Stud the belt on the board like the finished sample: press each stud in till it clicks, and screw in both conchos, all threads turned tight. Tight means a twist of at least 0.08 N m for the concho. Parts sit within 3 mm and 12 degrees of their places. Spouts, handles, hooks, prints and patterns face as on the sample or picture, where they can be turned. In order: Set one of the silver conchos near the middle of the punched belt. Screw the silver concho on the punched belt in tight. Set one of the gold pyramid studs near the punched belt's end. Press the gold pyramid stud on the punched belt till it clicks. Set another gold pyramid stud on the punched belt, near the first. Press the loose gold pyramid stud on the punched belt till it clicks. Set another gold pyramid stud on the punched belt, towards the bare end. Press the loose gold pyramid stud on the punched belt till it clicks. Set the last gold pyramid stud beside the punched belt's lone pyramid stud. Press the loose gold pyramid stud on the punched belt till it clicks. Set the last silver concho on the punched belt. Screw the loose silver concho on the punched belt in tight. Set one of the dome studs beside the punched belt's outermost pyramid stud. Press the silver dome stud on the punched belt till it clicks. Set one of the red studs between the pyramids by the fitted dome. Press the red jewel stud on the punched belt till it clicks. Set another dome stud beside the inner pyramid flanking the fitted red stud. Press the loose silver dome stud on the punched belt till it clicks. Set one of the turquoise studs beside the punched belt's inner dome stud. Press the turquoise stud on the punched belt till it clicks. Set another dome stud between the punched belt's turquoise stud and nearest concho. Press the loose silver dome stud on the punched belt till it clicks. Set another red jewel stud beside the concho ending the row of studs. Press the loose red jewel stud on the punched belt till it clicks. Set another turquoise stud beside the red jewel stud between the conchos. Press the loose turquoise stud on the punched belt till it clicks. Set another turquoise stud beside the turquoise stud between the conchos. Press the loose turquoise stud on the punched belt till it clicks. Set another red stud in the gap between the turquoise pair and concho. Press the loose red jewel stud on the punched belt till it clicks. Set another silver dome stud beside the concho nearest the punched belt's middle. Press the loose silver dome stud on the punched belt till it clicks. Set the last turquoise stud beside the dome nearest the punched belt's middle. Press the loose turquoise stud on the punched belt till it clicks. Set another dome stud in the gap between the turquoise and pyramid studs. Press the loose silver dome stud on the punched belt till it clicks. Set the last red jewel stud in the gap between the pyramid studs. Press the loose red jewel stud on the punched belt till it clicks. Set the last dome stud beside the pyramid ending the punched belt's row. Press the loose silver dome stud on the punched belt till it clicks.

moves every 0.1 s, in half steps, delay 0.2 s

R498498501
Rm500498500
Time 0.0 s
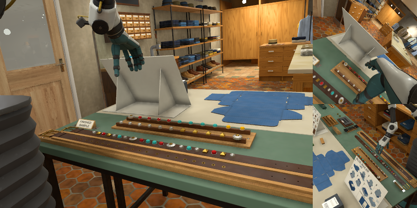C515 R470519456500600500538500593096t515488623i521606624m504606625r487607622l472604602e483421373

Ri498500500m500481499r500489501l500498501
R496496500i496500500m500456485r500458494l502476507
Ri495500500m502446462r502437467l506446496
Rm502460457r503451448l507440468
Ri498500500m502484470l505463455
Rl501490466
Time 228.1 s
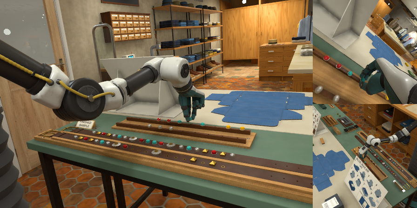C515 R522566455502600503552496585008t515532624i524554626m506556626r490540562l479540556e450524381

R422490433498498501500t501507498r500501498l500501498
R412494427i499497498r500501498
R412496427499498503500t501508498r500501498l500500498
R412498427i499497499r500501498
R412498427496496502500l500500499
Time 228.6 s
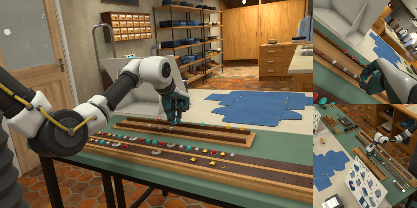C515 R506564440502600502551497586007t515533624i523554625m507556626r490542559l478541554e442537364

R411500425
R415500428
R420504434499498503500
R429508443
R446512457497496504500
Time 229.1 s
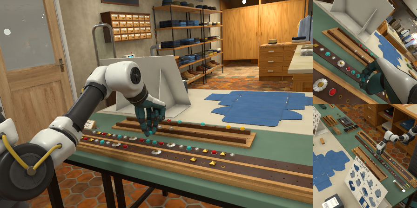C515 R485565422502600501549498587007t515533624i523555625m507556626r490542558l478541552e431546343

R461510470
R480506485
hold
hold
hold
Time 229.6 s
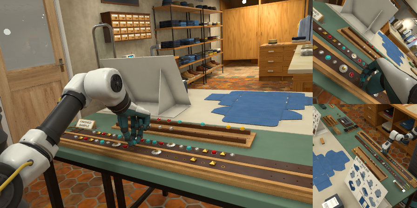C515 R475567414500600500548500588007t515533624i523555625m507556626r490542558l478541552e423547331

hold
hold
hold
R499498503
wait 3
R486506509t499507498i500497499m499495498
R478512515
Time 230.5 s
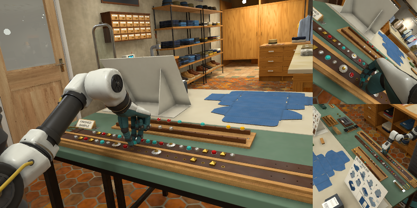C515 R475567414500600500548500588007t515533624i523555625m507556626r490542558l478541552e423547331

R482516513
R492512506
R498510501
R500506500
hold
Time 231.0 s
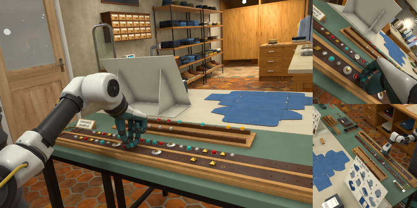C515 R472570416500600500548500588007t515533624i524554625m506556626r490542558l478541552e417549334

R498500501
hold
hold
R498496501t500504499i500499499m500498499
Rt501500500i500500501m500499500
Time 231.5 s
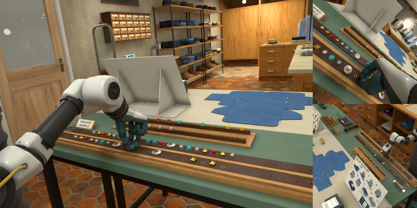C515 R472571416500600500548500588007t515533624i524554625m506556626r490542558l478541552e417549334

R498494501t500498500i500502500m500502500
R498492501t500496500i500504500m500504500
R498486501t500496500i500505500m500504500
R498480501t500506500i500495500m501494499r500498508l501498507
R496480502t500506500i499494499m501494499
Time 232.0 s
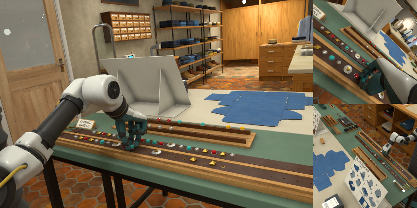C515 R472571415500600500548500588011t515531624i524556625m506558626r490542558l478541552e417549334

R496486500t500506500i499493499m500494499
R497496499t500505500m500496500
R498500501t500504500
R498502501t500505500i500499500
R498504501t500505500
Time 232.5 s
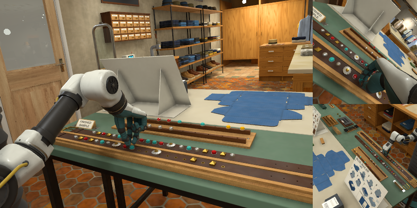C515 R472568415500600500548500588001t515536624i524551625m506553625r490540566l479539559e418549334

R498510501t500502500
R498514501t501508497i499496498m499496498r500500499l500500499
R497522499t501509496i499495498m499496498r500500497l501500497
R496528497t500507498i499496499m500498500
R496534495t501513495i498494498m500495499r500500497l500500497
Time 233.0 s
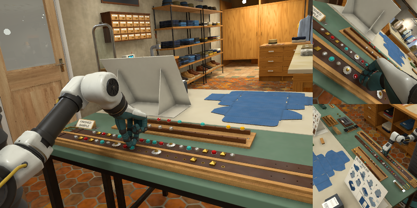C515 R472569415500600500547499588000t515541624i524550625m506549624r490540566l479539559e417549334

R497540493t501507498i499497499m500498501r500500497
Rr500501498l500501499
hold
R497540493
hold
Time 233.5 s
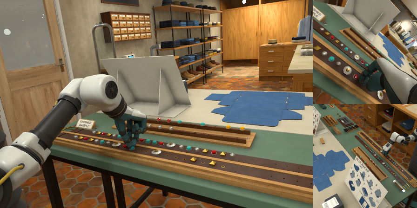C515 R472570416502600502547497588000t515540624i523549625m506548622r490540561l479539555e417549333

hold
R497512493t501507498i500499500r500500501l500500501
R497486495t500502499i500503500m500504502r500500502l500500502
R511474510t500491500i500512500m500513502
R528468531502502499500t500488500i501513500m500515501r500500502l500500502
R547474553i500511501r500500502l500500502
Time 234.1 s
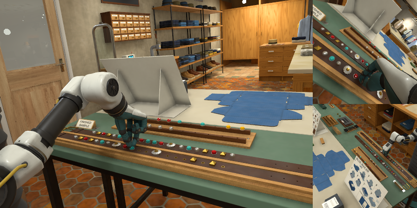C515 R472569415500600500548500588000t515540624i523551625m506551624r490541562l479540557e418549334

R559482567i500505500
R569490576502502499500r500500502l500500501
R572494577i500501500
R573498574501504497500r500499501l500499501
R570496573
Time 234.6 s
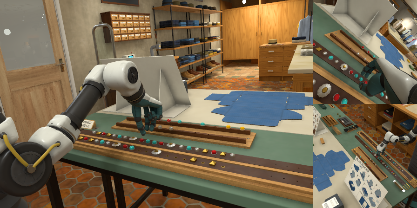C515 R486565429500600501549499587020t515529624i524564625m506564625r490541565l479540559e428546348

R568496574
R568496574504502498500
R571500575
R569506571
R561508562501502497500
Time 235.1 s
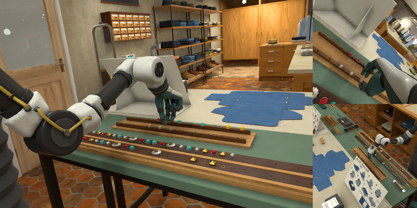C515 R504565448501600502550498586021t515529624i524564626m506564625r490540566l478539560e438538368

R548510550503504496500
R527506529
hold
hold
hold
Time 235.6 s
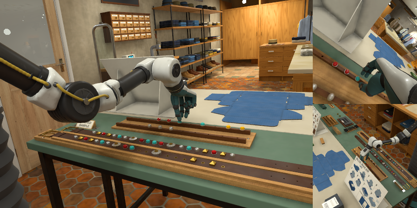C515 R516567460501600503552497585021t515529624i524564626m506565625r491540566l478539560e446526383

hold
hold
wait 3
R486502504
R477510511
R478514510
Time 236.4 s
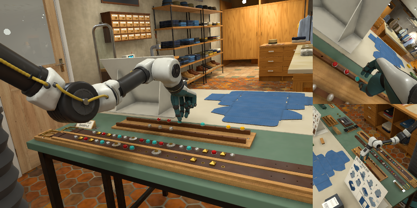C515 R516567460502600503552496585021t515529624i524564626m506565625r491540566l478539560e446526383

R489514505
R498510501
R497506499t500504500i500494500m500495500
R497500499
R497500499t500504500i500494499m500495500
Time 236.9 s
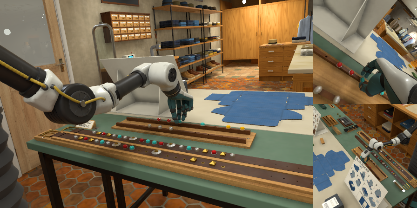C515 R513571462502600503552497585021t515529624i524564626m506565625r491540566l478539560e443527384

Rt500503500i500494499m500495500
Rt500503500i500495500m500495500
Rt500499500i500496500m501500500
Rt500502499i499500499m500499499
Rt500507498i499499499m500497498r500501498l501501498
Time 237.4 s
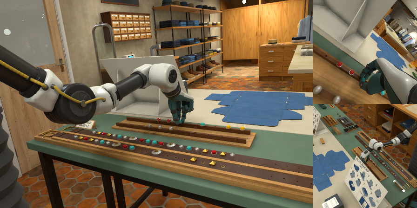C515 R513572462502600503552496585009t515533624i524556625m506557626r491540566l478539560e443527384

Rr500500497
R497486499t500505499i500499500m500498499l501500497
R496476497t500504499m500497499r500500497l500500498
R496468495l500500498
R491468491i499498499r499501498l500501498
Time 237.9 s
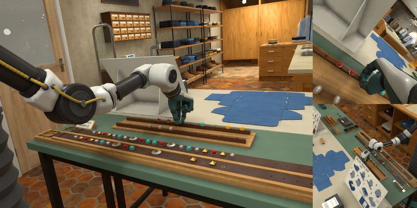C515 R513571462502600503552497585008t515534624i524556625m507558625r491540563l479539557e443527384

R482472475498498501500r499501498
R469480457l500501498
R456488435498498501500t500505499
R445492418r500501499
R442494410498498501500t500506498i500497499r500501498l500500499
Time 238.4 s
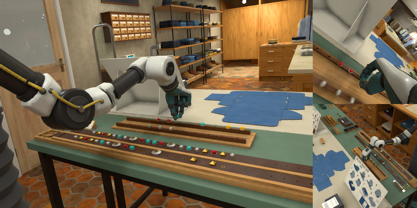C515 R511565457502600502551497586008t515534624i523556625m507558625r490541560l479540554e442530380

R439496409498496501500m499496498
R439496409
R439498409499498503500
R439498409499498503500
R440500411
